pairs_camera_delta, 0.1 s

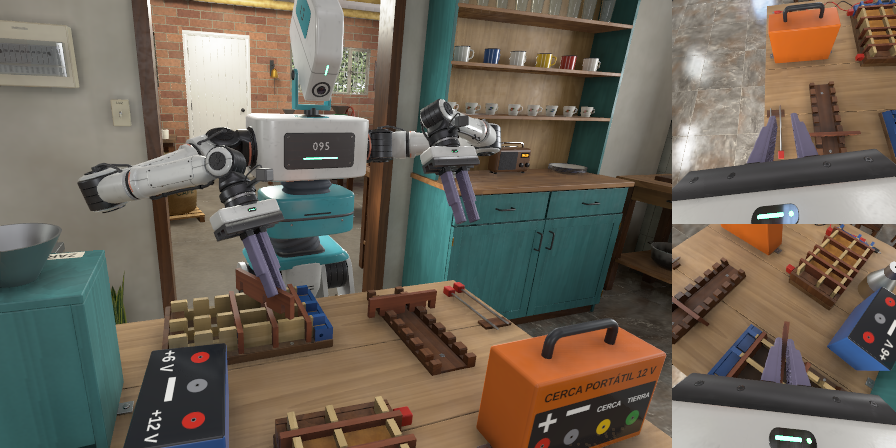R -113 120 759, 38 92 -11, -68 20 -71, 9. L 294 -16 915, 20 95 -24, -91 9 -41, 27. Base. Camera 486, 4 -95 -31

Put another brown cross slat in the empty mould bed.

R: position x=-51 y=+0 z=-8 rotation rx=+0.0 ry=+9.0 rz=+3.2 grip=-9 | L: position x=+0 y=+0 z=+0 rotation rx=+0.0 ry=+0.0 rz=-0.1 | base forward=+0 left=+0 turn_left=+0.0
